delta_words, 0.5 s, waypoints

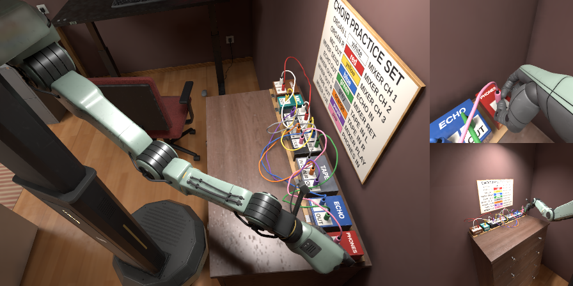R 231 738 235, 48 82 31, 53 1 -85, 0, tips 22 43 127, 26 69 129, 8 54 76, -14 52 67. Base. Camera 797, -9 76 65, 99 12 0

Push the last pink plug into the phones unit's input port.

R right 3 down 1 away 4 tipleft 1 open 2t500498501i500501500m500499499r500500500 B500500500
